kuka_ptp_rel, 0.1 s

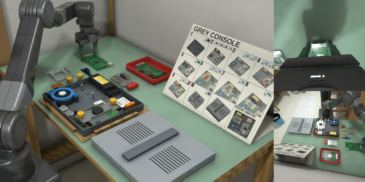R joints -33 60 37 0 83 -48, 681 330 11, 0 -1 -100, 99 -14 0, 63. Torso joints 300. Base. Camera -286 -892 734, 63 58 -52, 68 -73 0

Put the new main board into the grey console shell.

PTP_REL {A1 -0.05, A2 -0.11, A3 0.30, A4 0.00, A5 -0.19, A6 0.05}
